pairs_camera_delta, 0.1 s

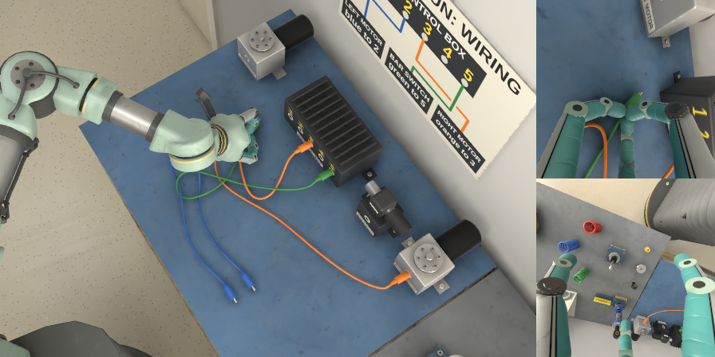R 92 448 869, 0 37 93, -39 -85 34, 142, tips 0 -82 147, 71 41 147, -71 41 147. L -39 -91 1381, 39 -14 91, 50 -79 -34, 2, tips 0 8 129, 9 -3 132, -9 -3 132. Base. Camera 1256, 0 -37 -93

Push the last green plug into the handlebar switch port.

R: position x=+0 y=+0 z=+0 rotation rx=+0.0 ry=+0.1 rz=+0.0 | L: position x=+2 y=-6 z=-17 rotation rx=+0.0 ry=+0.1 rz=+0.5 grip=-2 thumb thumb_x=+0 thumb_y=-2 thumb_z=+0 index index_x=-9 index_y=+3 index_z=-6 middle middle_x=+9 middle_y=+3 middle_z=-6 | base forward=+0 left=+0 turn_left=+0.0
